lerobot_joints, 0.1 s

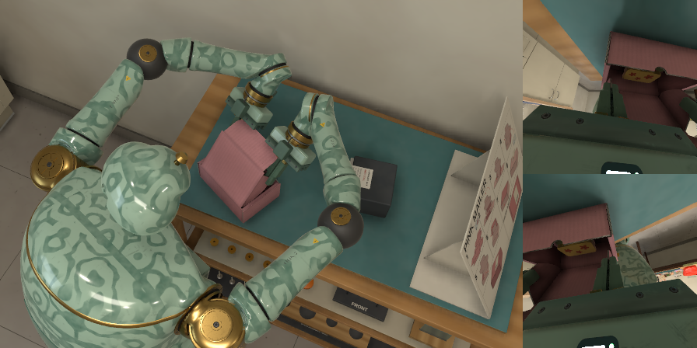R joints 111 10 -96 67 -97 136 14, 476 -33 119, -67 7 -74, -7 -100 -2, 2. L joints 121 15 -115 69 -91 136 -10, 492 116 117, -66 5 -75, -12 -99 4, 2. Torso joints 184. Base. Camera -36 -482 1358, 36 33 -87, 69 -72 1
{"right_j1.pos": 110.7, "right_j2.pos": 10.4, "right_j3.pos": -95.6, "right_j4.pos": 66.9, "right_j5.pos": -96.6, "right_j6.pos": 135.5, "right_j7.pos": 13.8, "right_grip.pos": 2, "left_j1.pos": 121.3, "left_j2.pos": 15.1, "left_j3.pos": -115.1, "left_j4.pos": 69.0, "left_j5.pos": -91.0, "left_j6.pos": 136.2, "left_j7.pos": -10.1, "left_grip.pos": 2, "t1.pos": 184.4, "forward.pos": 0.0, "left.pos": 0.0, "turn_left.pos": 0.0}

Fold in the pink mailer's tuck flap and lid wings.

{"right_j1.pos": 109.8, "right_j2.pos": 8.1, "right_j3.pos": -99.3, "right_j4.pos": 61.0, "right_j5.pos": -96.0, "right_j6.pos": 139.8, "right_j7.pos": 8.1, "right_grip.pos": 0, "left_j1.pos": 119.9, "left_j2.pos": 11.3, "left_j3.pos": -120.1, "left_j4.pos": 62.1, "left_j5.pos": -91.5, "left_j6.pos": 142.4, "left_j7.pos": -16.2, "left_grip.pos": 13, "t1.pos": 184.4, "forward.pos": -0.1, "left.pos": 0.0, "turn_left.pos": 0.0}
